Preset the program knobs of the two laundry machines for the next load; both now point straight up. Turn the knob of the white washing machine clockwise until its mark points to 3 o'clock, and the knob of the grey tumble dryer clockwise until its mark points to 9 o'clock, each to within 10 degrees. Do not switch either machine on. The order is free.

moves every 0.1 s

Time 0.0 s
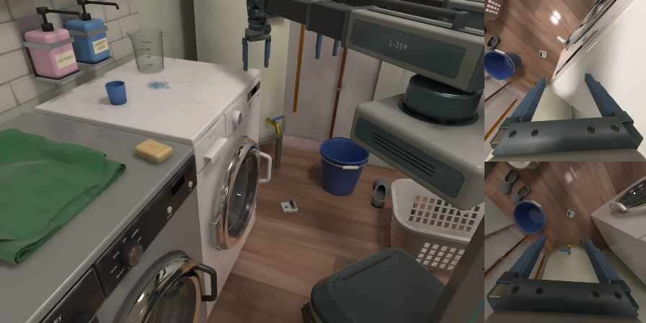C534 R590608616500600500411500455080e601545593 L513608578500600500411500454080e525545554

R500498499 L500498499
R498498497501499501500 L497498495501499502500
R495498493502499503500 L491498487503498506500
R491497488504498505500 L483496477505496510500
R488496485505497507500 L477494470507494513500
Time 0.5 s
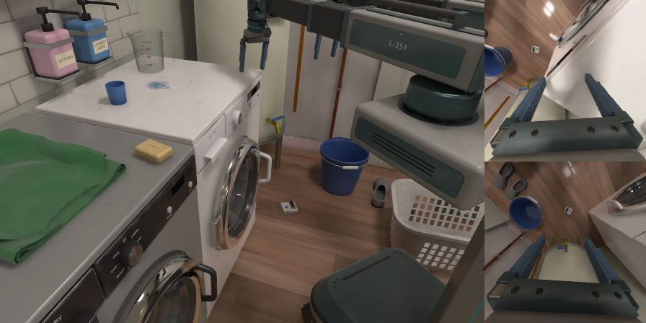C534 R587608613495600504412498453080e601545589 L508608571490599505414494450080e526545547

R485495484506496508500 L473492465508493515500
R484495483506496509500 L470490462508493516500
R483494482507496509500 L469487461508493516500
R483493481507496509500 L470484460508493517500
R483492481507496510500 L470481459509493517500
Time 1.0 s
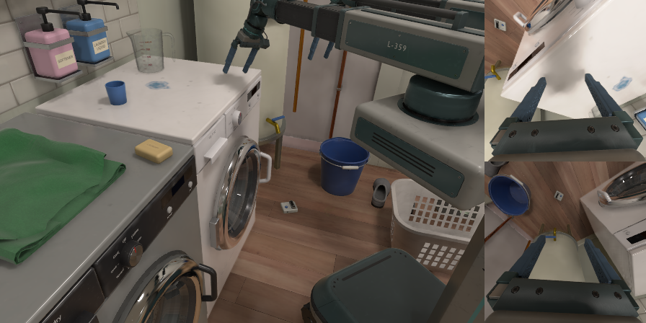C534 R577606604478596515417490445080e603545573 L491602551460590517425479437080e530545521

R484491482506495510500 L470479458509493517500
R483490481506495509500 L471477458508493517500
R483490481507496509500 L470475457508493517500
R483488481507496509500 L471473456509493517500
R484488481506496509500 L471471456509493516500
